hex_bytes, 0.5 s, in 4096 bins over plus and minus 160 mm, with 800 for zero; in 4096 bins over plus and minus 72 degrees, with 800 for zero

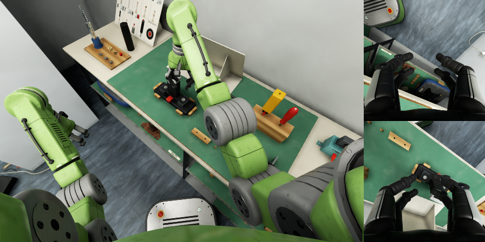R 1 506 470, 0 100 -1, -99 0 16, 30, tips 19 -23 147, 18 23 146, -18 23 146, -18 -22 147. L -434 640 286, 0 100 0, -99 0 13, 46, tips 18 31 147, 18 -31 147, -18 -31 147, -18 31 146. Base. Camera 752, 0 86 50, 100 0 0

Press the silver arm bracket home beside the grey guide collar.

7FD7F6801800800800C428008008008008008008008008008008008008057F6801800800800A2E80080080080080080080080080080080080087795B76D
